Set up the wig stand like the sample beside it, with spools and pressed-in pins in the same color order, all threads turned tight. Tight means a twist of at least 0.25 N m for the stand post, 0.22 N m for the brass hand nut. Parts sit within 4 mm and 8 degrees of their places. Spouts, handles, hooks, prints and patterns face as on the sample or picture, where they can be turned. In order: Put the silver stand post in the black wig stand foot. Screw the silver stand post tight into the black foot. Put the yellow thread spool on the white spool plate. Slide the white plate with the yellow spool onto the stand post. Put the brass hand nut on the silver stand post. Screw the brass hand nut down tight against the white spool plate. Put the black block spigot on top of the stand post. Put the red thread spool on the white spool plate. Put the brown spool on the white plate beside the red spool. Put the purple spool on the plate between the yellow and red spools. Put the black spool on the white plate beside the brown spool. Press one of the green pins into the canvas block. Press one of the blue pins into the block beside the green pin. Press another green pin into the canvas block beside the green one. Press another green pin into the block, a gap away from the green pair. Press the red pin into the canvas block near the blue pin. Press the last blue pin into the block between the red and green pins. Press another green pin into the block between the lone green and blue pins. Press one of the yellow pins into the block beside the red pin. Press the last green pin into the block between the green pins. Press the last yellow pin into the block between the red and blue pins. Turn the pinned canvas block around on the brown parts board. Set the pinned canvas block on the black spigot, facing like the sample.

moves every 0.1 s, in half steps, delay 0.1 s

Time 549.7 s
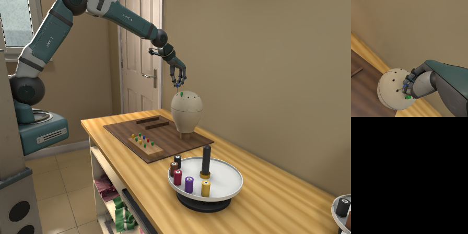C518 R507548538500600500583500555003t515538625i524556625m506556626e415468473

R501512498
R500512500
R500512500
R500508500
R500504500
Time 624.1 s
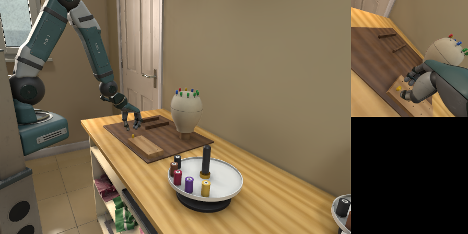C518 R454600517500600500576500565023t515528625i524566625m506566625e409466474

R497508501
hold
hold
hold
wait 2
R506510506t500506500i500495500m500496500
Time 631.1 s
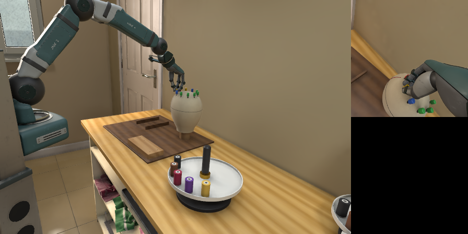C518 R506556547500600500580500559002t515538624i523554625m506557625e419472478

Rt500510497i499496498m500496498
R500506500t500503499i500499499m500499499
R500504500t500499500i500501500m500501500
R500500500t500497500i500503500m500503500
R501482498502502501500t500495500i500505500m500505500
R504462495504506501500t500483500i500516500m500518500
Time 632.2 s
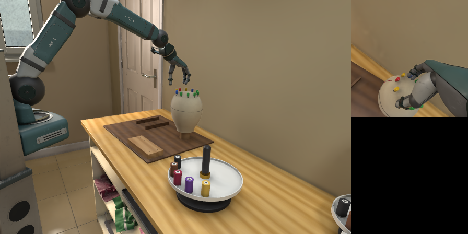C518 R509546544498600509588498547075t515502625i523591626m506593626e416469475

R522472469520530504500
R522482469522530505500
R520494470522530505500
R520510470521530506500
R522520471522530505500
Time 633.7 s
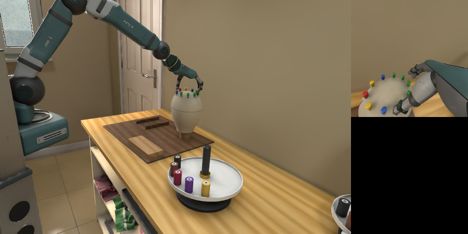C518 R521550529506587550599500488088t515495625i524598626m506598625e417468468

R500502500
R500512500
R500524500
R500528500
R500522500
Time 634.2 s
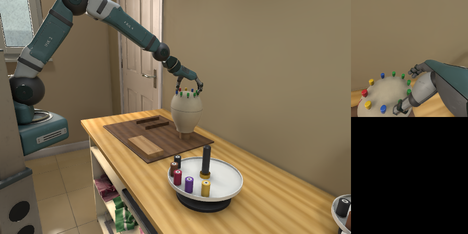C518 R521553529506587550599500488088t515495625i524598626m506598625e418468468

hold
R500504500
hold
hold
R500502500t500503500i500496500m500495500
R500504500
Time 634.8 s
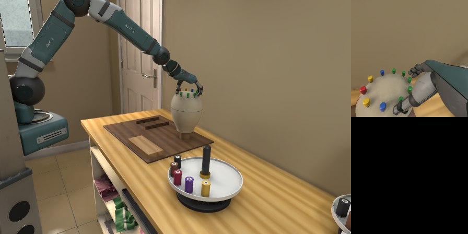C518 R521556529506587550599500488088t515496625i524598626m506598625e420469469

Rt500503500i500496500m500495500
Rt500503500i500496500m500495501
Ri500496500m500495500
Rt500503500i500496500m500495500
Ri500496500m501495500
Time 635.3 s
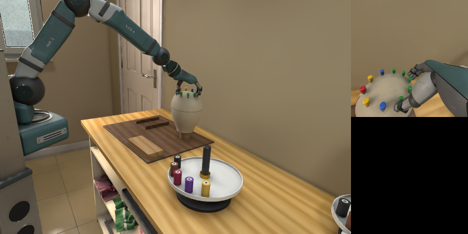C518 R521556529506587550599500488074t515501625i524590626m506589625e420469469

Rt500502500i500496500m501495500
Rt500498500i500496500m501500500
Ri500496500m500501500
Rt500499500i500501500m500499500
R498500499t500505500i500499500m500497500
Rt500510500i500497500m500494499
Rt501514500i499494500m500493499
Rt500512501i499494500m500493499
R500500500t500512500i499492500m500491499
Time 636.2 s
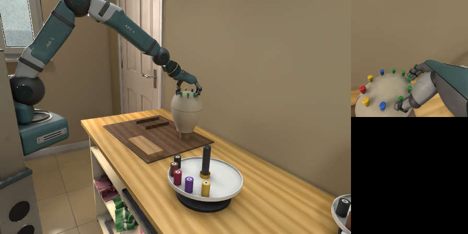C518 R521556529507587550599500488069t515503625i524586625m507587625e420469469

Rt500512500
R502500501494496500500
R507498504482486503500t501513500
R513498506474476502500t500513500
R514498509473474500500i499495499
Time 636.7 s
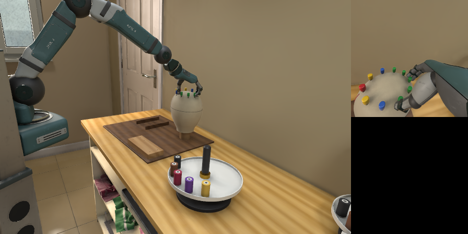C518 R522556529502590543600500494068t516502625i524584626m506586625e421470469

R512498508475472499500
R510498509475472499500i500496500
R510498509478472497500i500498500
R510498509478474497500t498513500
R510498509480474496500
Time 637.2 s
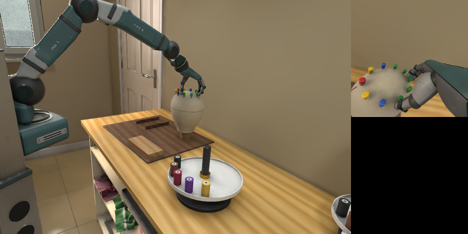C518 R524556530496598522598500518066t516503625i524582625m506586625e425473472

R509498511481474494500
R507498511481474494500
R507498511483474493500
R507498511483474493500t498512500
R506498508484474491500
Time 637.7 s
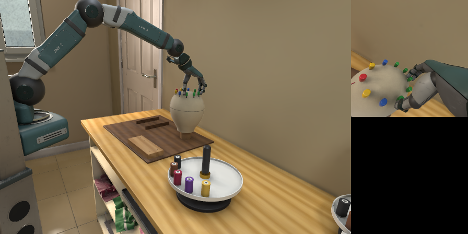C518 R527556532498600504591500541066t515504624i524582625m506587626e428477475

R506498508484474491500m501491498
R506498508484474491500
R505498510486474490500t498514500i499495500m501488498
R505500510486476490500
R503500509486476490500
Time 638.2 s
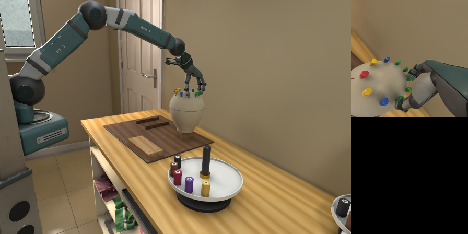C518 R529556533507599491580500560065t515504624i524582625m506586626e430479477

R503500509487476488500i499496500
R501500509488476486500
R501500509488476486500m501489498
R501500511488476486500
R501500511488476486500
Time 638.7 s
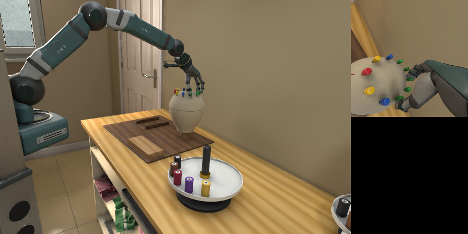C518 R530556536520596482565500576065t515504624i524582625m506586626e430480478

R500500508488478484500
R500500508488478484500t499514500
R500500508489478482500
R500500508489478480500m501489498
R498500508489478480500m501490498
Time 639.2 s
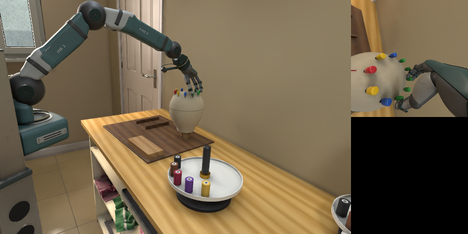C518 R531556538537590479549500587065t515504624i524582625m506586626e429479479

R498502508490478478500
R498504506490480478500t499514500
R499506502489480476500
R500506500490482478500i499495500
hold
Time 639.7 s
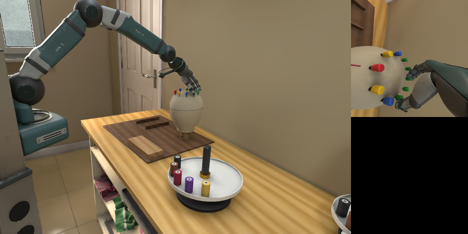C518 R530556541557580481532499595066t515504625i524583625m506587627e426477479

Rm501488497
Rm501488497
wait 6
Rt499511500i500496500m501491498
R504504493t499504500i500498500m500497499
Rt500499500i500501500m500501500
R504500493t500497500i500503500m500503500
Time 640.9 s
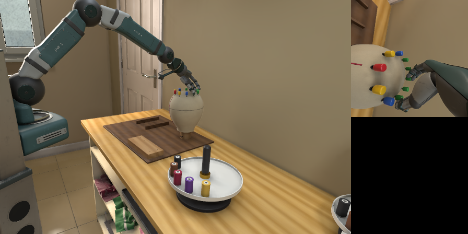C518 R530556541560578482530499595066t515504624i524583625m506587626e425476479

R505484491497500501500t500495500i500505500m500505500
R505466491501504503500t500486499i500517500m501516499
R502458492510512507500t500491500i499517500
R497466491515518513500i500513500m501509500
R495476490518522516500i500504500m500501500
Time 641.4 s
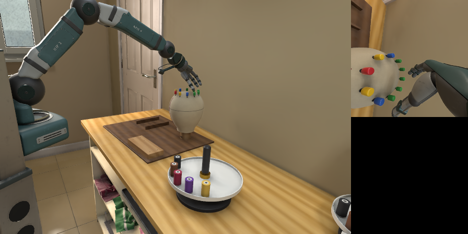C518 R530550540556581482535497593095t515491624i524600625m506602625e424475477

R495478490519524519500
R495480490519526519500i500499500
R495482490519526519500i500499500
R495486490520526517500
R493486489520526517500
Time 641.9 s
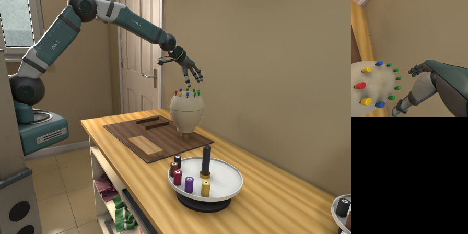C518 R528545537539591487556489582095t515492624i524601625m506602626e422473475

R493484489520526517500
R493484489520526517500
R495486490520526517500
R495486490520526517500
R493486489518526516500
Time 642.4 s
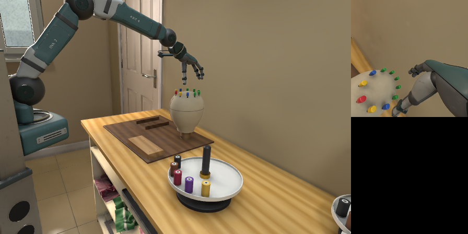C518 R526541535522597497575485564095t515492624i524601625m506602626e421471473

R493486489518526516500
R493490489518526516500
R495494490520528517500
R493500487520528517500
R493506487518528516500
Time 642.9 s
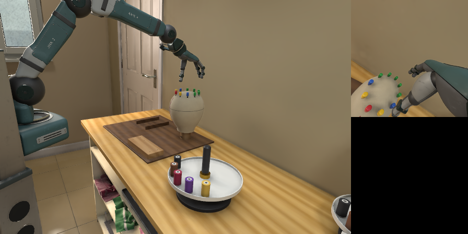C518 R523539533509599510590488542095t515492624i524601625m506602626e419470471

R493514489518526516500
R493524489519526514500
R491534487519526514500
R493538487517526514500
R494546492513522512500
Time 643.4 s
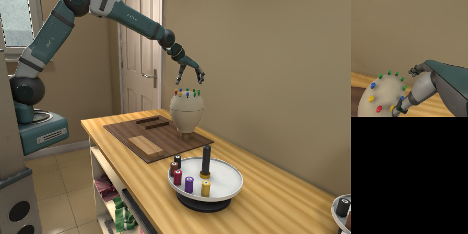C518 R521544531500597526598496517095t515492624i524601625m506602626e419469470

R495552494510516509500
R497548497
R499536497
R500520500500500500500
hold
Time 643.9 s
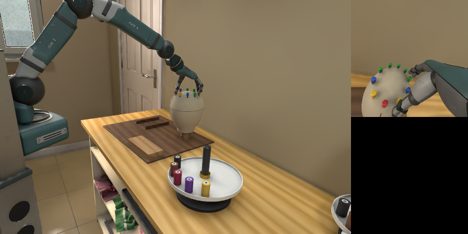C518 R520555530497595532600500508095t515492624i524601625m506602626e421470471

hold
hold
R500502500t500505500i500495500m500496500
R500504500
Ri500496500m500496500
Rt500504500i500496500m500496500
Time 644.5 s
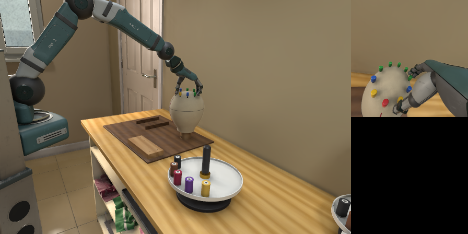C518 R520556530497595532600500508086t515497625i524596626m506598626e422471471

Rt500504500i500496500m500496500
Rt500505500i500496500m500496500
Rt500504500i500496500m500495500
Rt500499500i500501500
Rt500499500m501500500
Rt500505500i500498500m500499499
Rt500510500i500495500m500497499
Rt500515501i500493501m500494500
Rm500493500
Rt500515500i499492500m500492500
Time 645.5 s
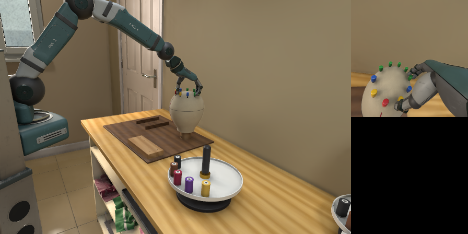C518 R520556530497595532600500508074t515503625i524592626m506592625e422471471

Ri499492500
Rt501514500
hold
R502500501496496499500
R506500502488486498500
R510500503480476496500
R511500505478472495500i499494500
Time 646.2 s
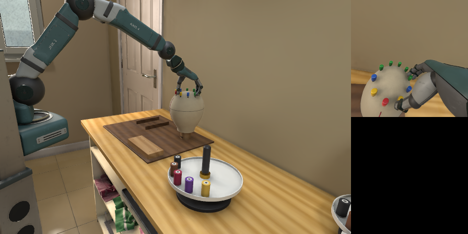C518 R521556530496596526599500514073t516503625i524590626m506591625e422471471

R510500507478472495500
R510500507480474496500t500514500
R510500507481474494500m501493499
R508500507483474493500t499514500
R508500507484474491500
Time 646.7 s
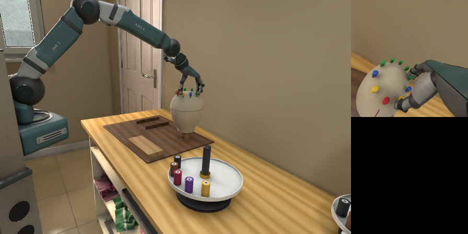C518 R523556531497600507593501538072t516503625i524589625m505591625e426474474

R508500507484474491500
R508500507484474491500t499514500m502493500
R508500507484474491500
R506500508486476490500
R504500508487476488500
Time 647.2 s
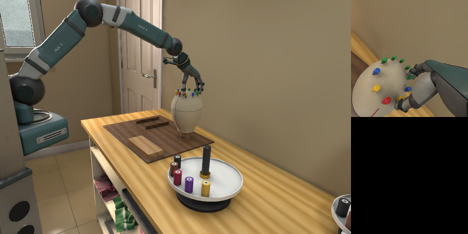C518 R525556532504600492582501558072t515503625i525589625m506592626e428477476

R504500508487476488500
R504500508487476488500i498495500
R504500508487476488500t500514500
R504502508487478488500
R504502508490478486500
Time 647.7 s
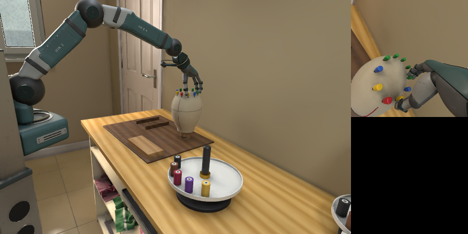C518 R527556534517597483568501574072t515503625i524589625m506592626e428477477

R502502507490478486500i498495501
R502500507490478484500
R502502507490480484500
R503502505491484487500
hold
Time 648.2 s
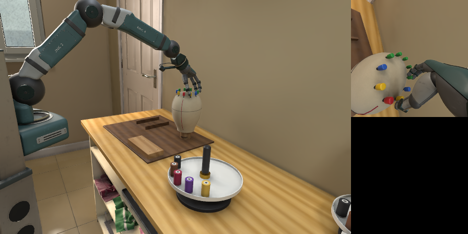C518 R528556535532592479553500585072t515503624i524590626m506592626e427477477

Rm501492498
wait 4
R500500500t500509500i498496500m501495499
R500498500t500502500i500499500m500499500
Rt500498500i500502500m500502500
R501494498t500497500i500504500m500504500
R501484498t500493500i500508500m501507499
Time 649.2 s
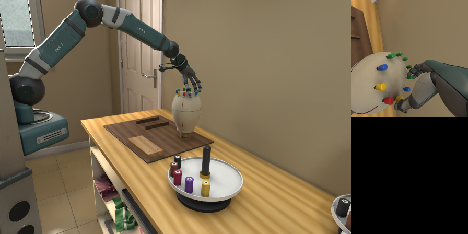C518 R528556536534592479551501586076t515501624i525591625m505593626e427477477

R501472498t500492500i499509500m501508499
R500460500m501504499
R502454501t500498500i499502500
R500458500
R500466500
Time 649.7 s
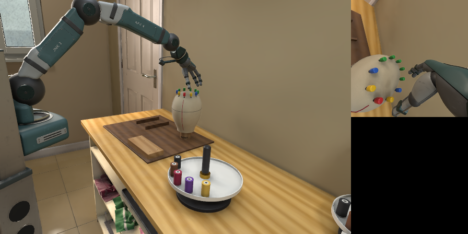C518 R528547535535591479551500586092t515493624i524600625m506600625e425475476

R500480500
hold
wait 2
Rt500499500i500502499
Rt500492498i500510496m500506498
Rt500482492i499521489m499516493
